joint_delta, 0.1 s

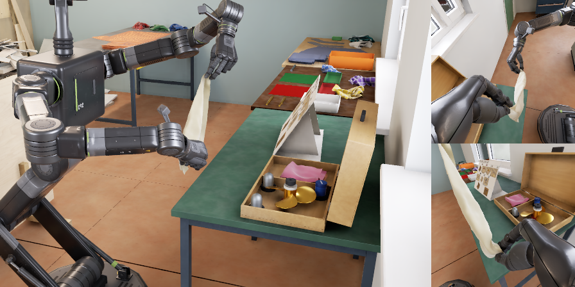R joints 83 53 -83 82 132 -61 -11, 499 -168 985, -44 51 -74, 76 65 0, 0, tips 14 37 125, 24 47 125, 8 48 126, -10 43 56, -22 42 51. L joints 107 23 -70 62 115 -95 1, 502 64 1197, -41 -6 -91, -54 82 19, 0, tips 15 -43 125, 26 -50 126, 8 -50 126, -10 -43 56, -22 -42 51. Torso joints 283. Base. Camera 930 -1431 1556, -24 90 -36, 96 27 2

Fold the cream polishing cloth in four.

R491496502500504497490500t502518494i497493497m498492496r500500500l500500500 L503492500490499492484500t502481492i494511495m497509494r500500500l501501501
